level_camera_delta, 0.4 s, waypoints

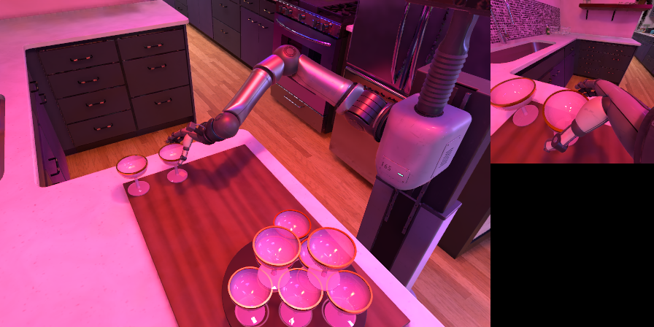R -213 603 788, -64 71 -30, -43 0 90, 81, tips 13 -19 99, 18 98 99, 3 98 101, -11 98 98. Base. Camera 1623, 0 63 77, 100 0 0

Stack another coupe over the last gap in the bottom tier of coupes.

R496510497500500500500t500505503i500493504m500492505r500491504 B500500500
